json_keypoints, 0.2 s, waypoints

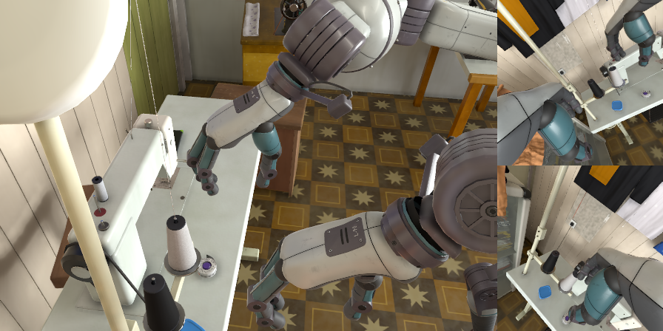R 907 122 1198, 2 0 -100, 100 8 2, 61, tips 21 18 153, 30 99 155, 5 99 155. L 822 350 1202, 0 2 -100, -100 9 1, 70, tips 21 -13 153, 30 -103 154, 6 -103 154. Camera 915 603 1661, -4 -74 -67, -100 5 0
{"right": {"points": [904.1, 121.7, 1318.1, 866.7, 118.4, 1197.1, 947.6, 125.1, 1199.1], "thumb": [21.3, 17.5, 153.3], "index": [29.6, 99.0, 154.9], "middle": [5.5, 99.4, 154.7]}, "left": {"points": [822.5, 347.6, 1322.1, 776.9, 354.1, 1202.4, 867.0, 346.2, 1201.8], "thumb": [21.3, -12.5, 153.1], "index": [30.3, -103.4, 154.3], "middle": [5.6, -103.2, 154.3]}}

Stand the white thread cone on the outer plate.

{"right": {"points": [887.4, 119.2, 1320.8, 843.5, 115.3, 1200.4, 933.4, 122.8, 1201.2], "thumb": [21.3, 12.6, 153.3], "index": [29.6, 103.0, 154.9], "middle": [5.5, 103.4, 154.7]}, "left": {"points": [823.2, 347.5, 1321.2, 777.7, 354.5, 1201.5, 867.7, 345.9, 1201.0], "thumb": [21.4, -12.6, 153.1], "index": [30.2, -103.6, 154.3], "middle": [5.7, -102.8, 154.4]}}
